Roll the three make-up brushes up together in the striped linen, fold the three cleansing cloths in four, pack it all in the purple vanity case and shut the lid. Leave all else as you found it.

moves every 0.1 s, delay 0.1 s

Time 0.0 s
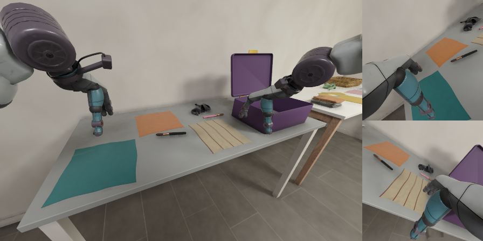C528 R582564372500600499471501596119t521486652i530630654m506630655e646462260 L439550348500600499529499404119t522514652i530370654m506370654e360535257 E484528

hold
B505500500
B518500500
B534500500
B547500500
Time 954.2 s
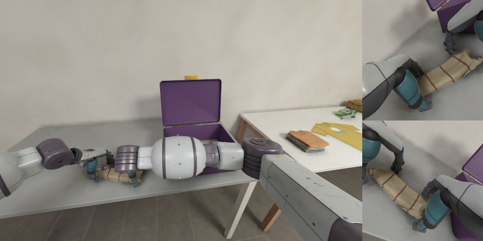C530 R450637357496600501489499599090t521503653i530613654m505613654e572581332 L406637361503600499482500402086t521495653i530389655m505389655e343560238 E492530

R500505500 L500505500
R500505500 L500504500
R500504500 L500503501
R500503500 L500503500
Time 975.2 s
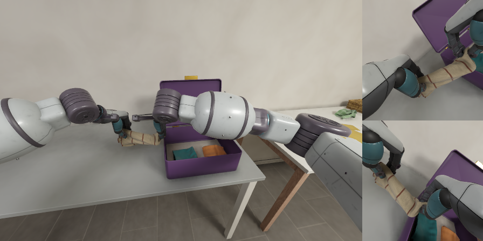C530 R482591376496599511480489597000t519552650i530568653m506567652e603558331 L439591376503599511491511401000t522446651i529428654m506433653e352551261 E492530

R526498514502499500500 L526498512502499500500
R526498514502499500500 L526498512502499500500
R526498513502499500500 L525498512502499500500
R526499513502499500500e522497488 L525499512502499500500
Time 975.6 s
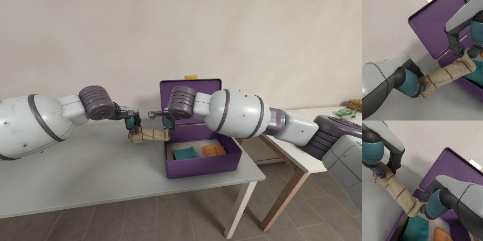C530 R493590382496599513478486597000t519552650i530568653m506567652e613557326 L450589381503599513493513401000t522446651i529428654m506433653e358552271 E492530

R525499514502499500500e522497488 L525499512502499500500
R525499514e519497489 L525500512502499500500
R525501513501499500500e520500488 L525501511502499500500
R525500513502499500500e519499488 L524500511
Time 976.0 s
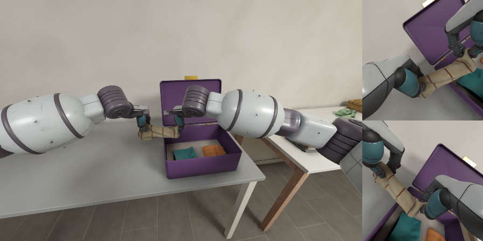C530 R504590388496599515477484596000t519552650i530568653m506567652e622556322 L461590386503599516494516401000t522446651i529428654m506433653e365553280 E492530

R524501512502499500500e518500488 L524500511502499500500
R524501512e517500488 L524500511
R525501512501499500500e516501488 L525501511502499500500
R524501512502499500500e516500488 L525502511
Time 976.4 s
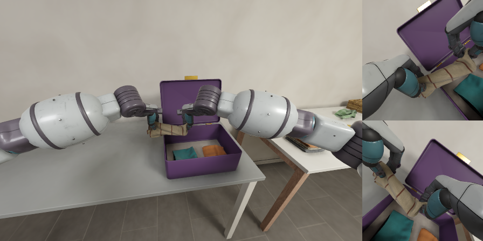C530 R514590393496598517476482595000t519552650i530568653m506567652e629556317 L471590391503598518496518402000t522446651i529428654m506433653e373554288 E492530

R525502513e516499488 L524503511501499500500
R525502513502499501500e516499487 L524502511502499500500
R524503512 L524503511502499500500
R524503512502499500500 L525503511502499500500
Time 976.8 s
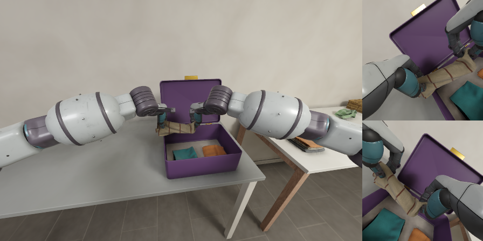C530 R524591399495598520474480594000t519552650i530568653m506567652e636556312 L481591396502598520497520402000t522446651i529428654m506433653e381555295 E492530

R524504513 L525503511502499500500e521501515
R525504513502499500500 L524504511502499500500e521500514
R525504512 L524504512e522502514
R525504512 L524505511502499500500e522504513
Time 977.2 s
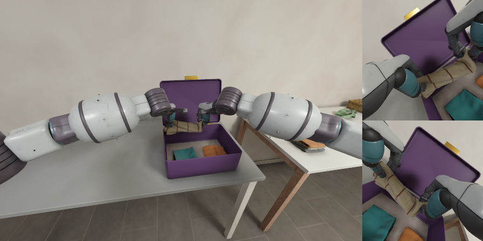C530 R534593405495597522473478594000t519552650i530568653m506567652e642557307 L491592401502598522498522402000t522446651i529428654m506433653e390556302 E492530

R522505511501499500500 L523505510e521504512
R519504510502499500500 L520504509e518501510
R516504508 L515504507501499500500
R512503506501500500500 L512502505
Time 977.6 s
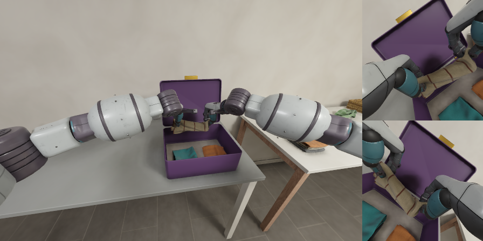C530 R543595409494597523472476593000t519552650i530568653m506567652e646556303 L501594406501597523499523403000t522446651i529428654m506433653e399557307 E492530

R507501503 L506501503
L502500501501500500500
hold
hold
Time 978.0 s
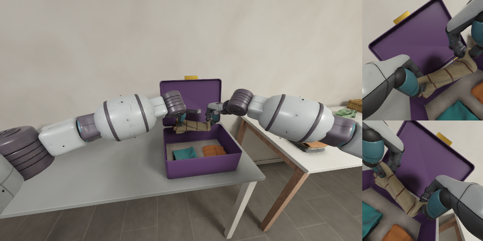C530 R546595411494597524472476593000t519552650i530568653m506567652e647557301 L503595407501597524500524403000t522446651i529428654m506433653e402557309 E492530

hold
hold
R500504502 L500504500
R500508504501499500500 L500509501501499500500
R500513505 L500514502
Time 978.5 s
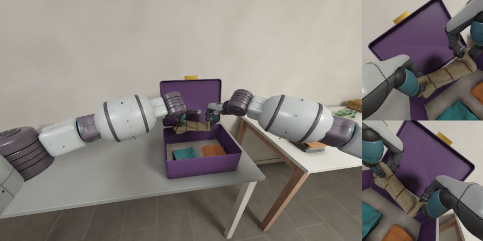C530 R546596411494597524472475593000t519552650i530568653m506567652e647557302 L503596407501597525500525403000t522446651i529428654m506433653e402558309 E492530

R500516506502500500500 L501517502501498500500
R500519506502500501500 L501518502502498500500
R499518505502499501500e499505499 L501519502502498501500e503509500
R500517504502499500500 L501518501502498501500e503507500
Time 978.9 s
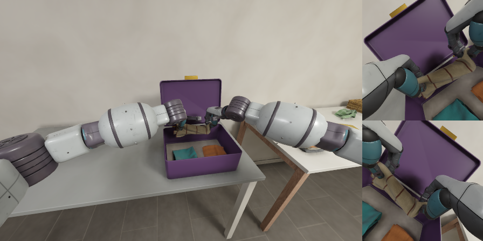C530 R546603414493596526471473592000t519552650i530568653m506567652e646560301 L503603408500596527502527404000t522446651i529428654m506433653e403562308 E492530

R500517504502500500500 L501518501502498500500e502509499
R500520503501500500500 L501518501
R500518504 L501518502
R500518503501500500500 L500518501
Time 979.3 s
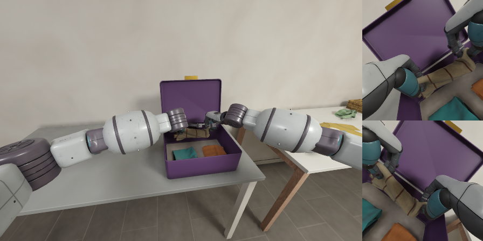C530 R546611415493596528471471591000t519552650i530568653m506567652e646563301 L504611409500596529504529404000t522446651i529428654m506433653e404566308 E492530

R499518503 L500519501
R500518502 L500518501501500500500e502508499
R500518502 L500517501e501506499
R500516502 L500516500
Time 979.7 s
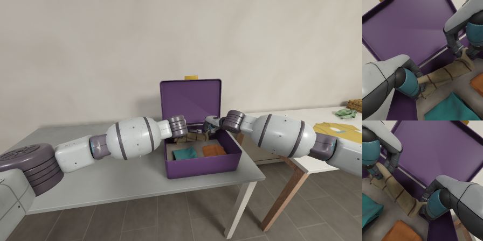C530 R546618416493596529471471591000t519552650i530568653m506567652e645567302 L504618409499596529504529404000t522446651i529428654m506433653e405570308 E492530

R500514501 L500514500
R500512500 L500512500
R500508500 L500508500
R500504501 L500504500
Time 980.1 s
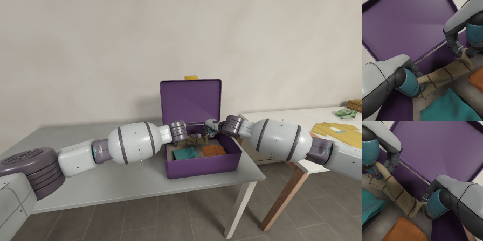C530 R545624417493596529471471591000t519552650i530568653m506567652e644569301 L504624409499596529504529404000t522446651i529428654m506433653e405573307 E492530

hold
R500500500
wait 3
R500501500 L500501500
R500503500 L500502501
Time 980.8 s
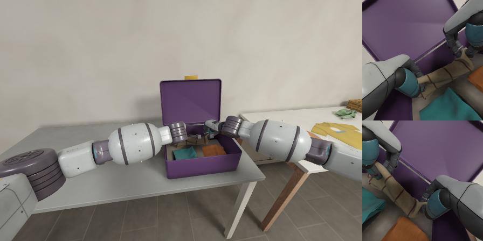C530 R546625417493596529471470591000t519552650i530568653m506567652e644570301 L504625409499596529504529404000t522446651i529428654m506433653e406574307 E492530

R500505500 L500504501
R500505501 L499505501
R500505501 L499505500
R500505500e500498501 L500504500
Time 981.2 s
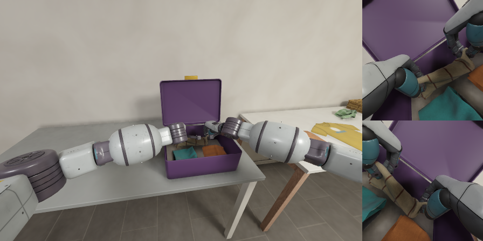C530 R546627417493595529471470591000t519552650i530568653m506567652e644571301 L503626410499596529504529404000t522446651i529428654m506433653e406575307 E492530

R500505500 L500504501
R500504501 L500504501
R500505501 L500504501
R500505501 L500505501
